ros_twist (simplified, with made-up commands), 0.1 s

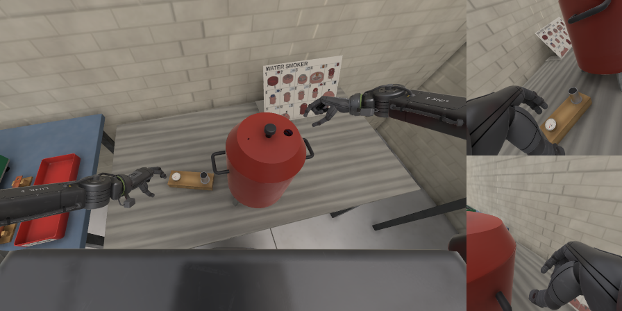R 546 -259 344, -17 55 -82, 80 56 21, 18, tips 13 18 105, 13 61 105, 5 37 62, -8 34 55, -18 33 50. L 369 270 195, -2 -24 -97, -93 35 -7, 60, tips 12 -3 105, 20 -75 106, 5 -75 105, -8 -34 55, -18 -33 50. Base. Head 0 59. Camera 120 0 817, 51 0 -86, 0 -100 0

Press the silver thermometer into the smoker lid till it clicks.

right_twist: {linear: {x: 0.000, y: 0.000, z: 0.000}, angular: {x: 0.00, y: 0.00, z: 0.00}}
right_gripper: {position: 0.018}
right_thumb: {thumb_x: 0.000, thumb_y: 0.000, thumb_z: 0.000}
right_index: {index_x: 0.000, index_y: 0.000, index_z: 0.000}
right_middle: {middle_x: 0.000, middle_y: 0.000, middle_z: 0.000}
right_ring: {ring_x: 0.000, ring_y: 0.000, ring_z: 0.000}
right_little: {little_x: 0.000, little_y: 0.000, little_z: 0.000}
left_twist: {linear: {x: 0.123, y: -0.020, z: -0.137}, angular: {x: 0.32, y: -0.15, z: -0.55}}
left_gripper: {position: 0.060}
left_thumb: {thumb_x: 0.000, thumb_y: 0.000, thumb_z: 0.000}
left_index: {index_x: 0.000, index_y: 0.000, index_z: 0.000}
left_middle: {middle_x: 0.000, middle_y: 0.000, middle_z: 0.000}
left_ring: {ring_x: 0.000, ring_y: 0.000, ring_z: 0.000}
left_little: {little_x: 0.000, little_y: 0.000, little_z: 0.000}
cmd_vel: {linear: {x: 0.000, y: 0.000}, angular: {z: 0.00}}
head: {pan: 0.00, tilt: 0.00}
